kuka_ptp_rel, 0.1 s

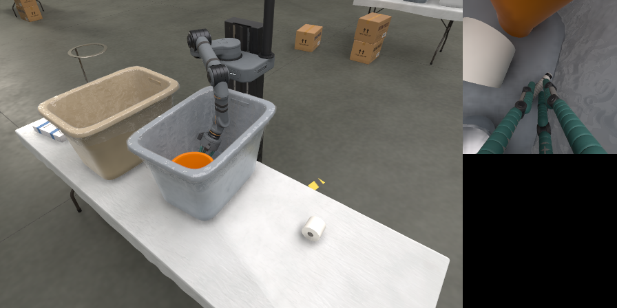R joints 31 -90 97 87 -118 40 -93, 498 118 802, 52 -19 -84, 79 -28 55, 21. Torso joints 978. Base. Camera 1316 1010 1898, -60 -48 -64, -61 79 -2

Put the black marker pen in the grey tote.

PTP_REL {A1 0.09, A2 -0.06, A3 0.15, A4 -0.53, A5 0.63, A6 -0.15, A7 -0.72}
GRIP(0.0)
